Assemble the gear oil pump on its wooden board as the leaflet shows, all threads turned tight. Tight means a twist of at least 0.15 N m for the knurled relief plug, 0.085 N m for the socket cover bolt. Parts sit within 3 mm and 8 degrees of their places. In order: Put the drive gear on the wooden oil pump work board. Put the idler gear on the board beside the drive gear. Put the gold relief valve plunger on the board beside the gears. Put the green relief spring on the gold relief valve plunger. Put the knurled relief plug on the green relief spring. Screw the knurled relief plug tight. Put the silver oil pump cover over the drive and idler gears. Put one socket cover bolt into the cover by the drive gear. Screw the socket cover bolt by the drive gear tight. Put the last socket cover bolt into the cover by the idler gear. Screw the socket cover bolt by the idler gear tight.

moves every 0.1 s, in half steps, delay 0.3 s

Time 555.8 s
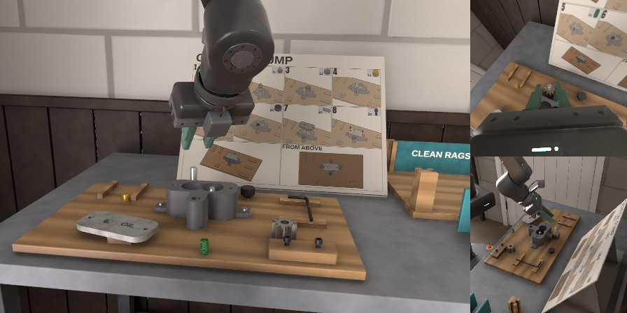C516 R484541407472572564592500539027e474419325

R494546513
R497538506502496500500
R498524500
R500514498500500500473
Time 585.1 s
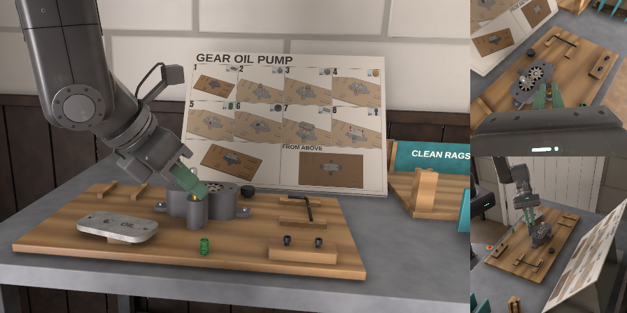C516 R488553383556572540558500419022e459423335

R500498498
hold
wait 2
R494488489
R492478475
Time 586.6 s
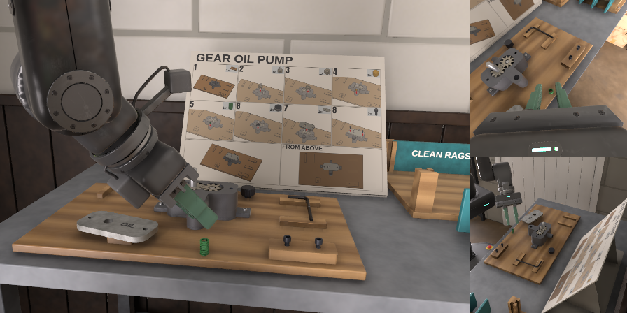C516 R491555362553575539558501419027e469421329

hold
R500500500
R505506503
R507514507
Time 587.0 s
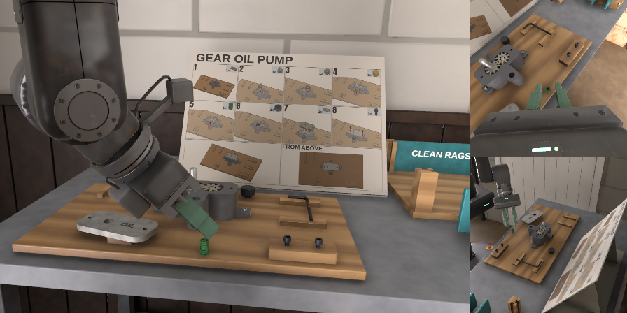C516 R491556361553575539558500419027e470421330

R507520507
R505520507
R503516504
R500508500
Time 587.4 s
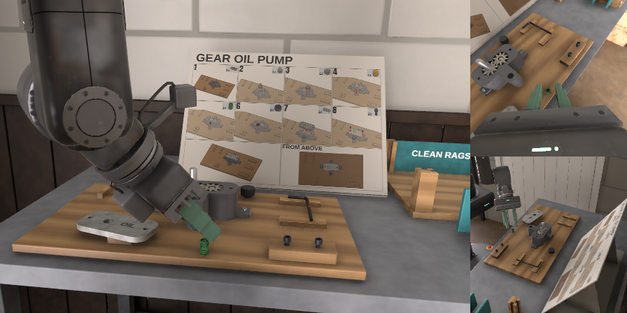C516 R492558363553575539558500419027e472424333

hold
R500500498
R500500498500500500473
hold
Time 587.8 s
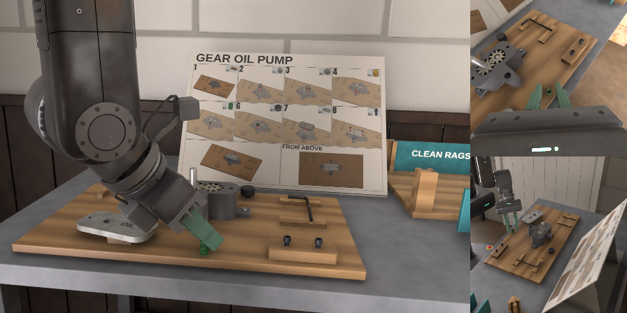C516 R492561363553575539558500419027e473426336

hold
hold
hold
hold
hold
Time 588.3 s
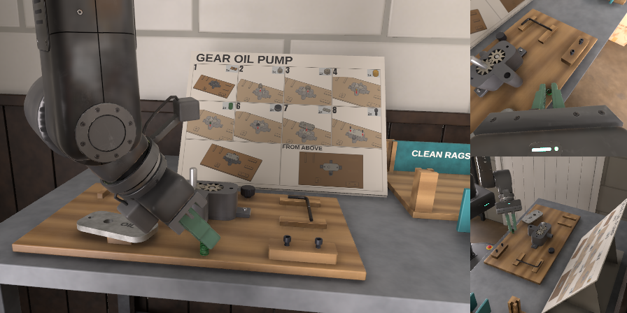C516 R492561363553575539558500419011e474427336

hold
R500486500
R499470504
R493454521
R490446544
R486452560
R483464567
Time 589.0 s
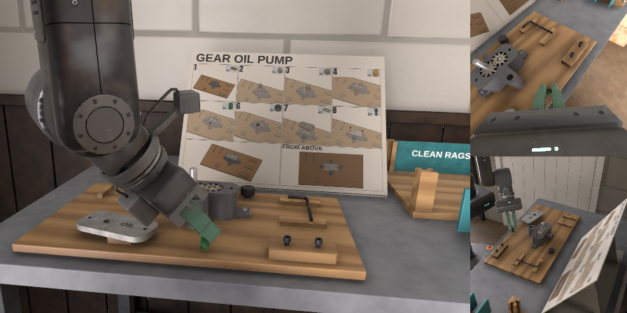C516 R492557364553575538558500419011e469421330

R484480563
R487494550
R494504529
R497510510
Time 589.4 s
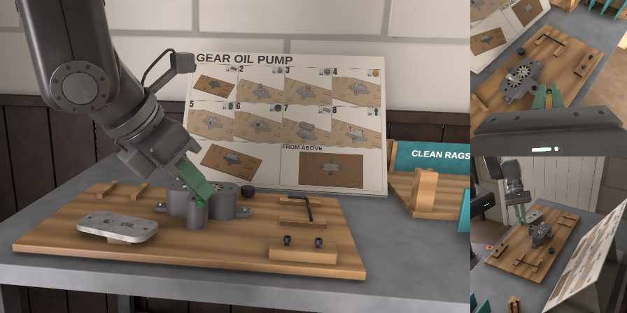C516 R489548378553576538558500419011e460418327

hold
hold
R502500498
hold
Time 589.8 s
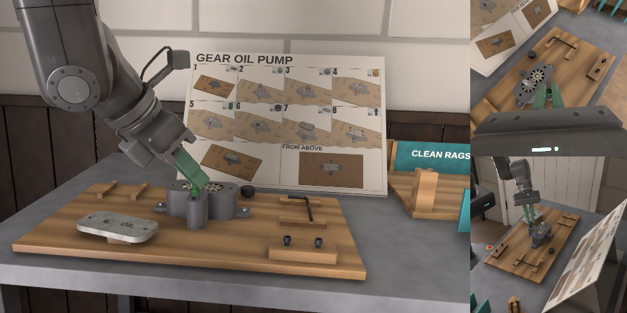C516 R488549384553575538558500419011e459420330

hold
hold
hold
hold
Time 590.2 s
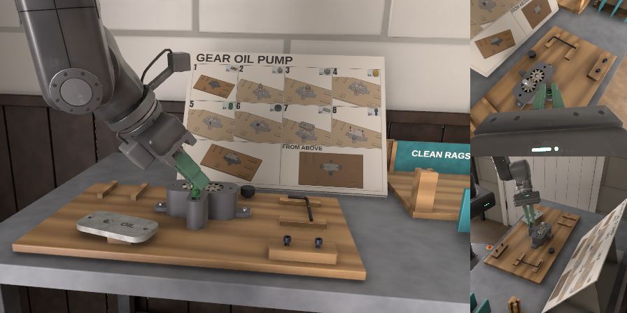C516 R488549384553575539558500419011e459420330

R500502498
R500504498
R500506498
R500504498
R500502498
R500502498
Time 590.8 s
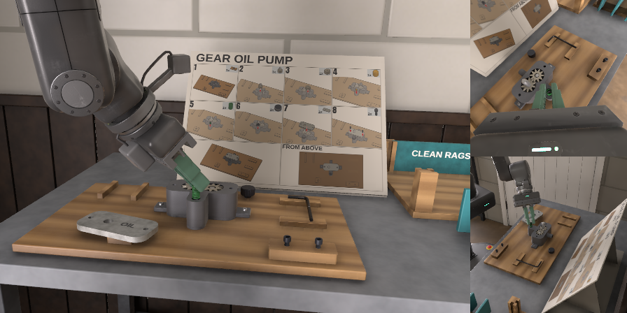C516 R488550384553575538558500419011e459420331

hold
hold
hold
R500506498
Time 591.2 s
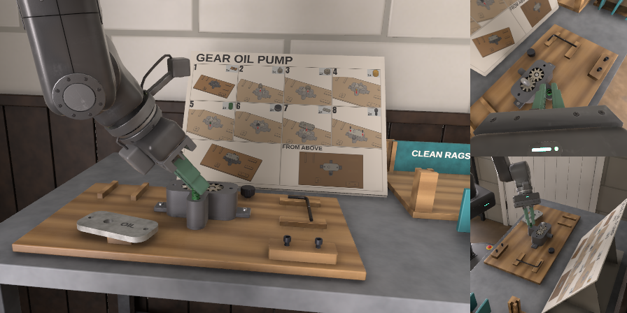C516 R488551384553575538558500419011e459421332

R500512498500500500511
R500510498
hold
hold
hold
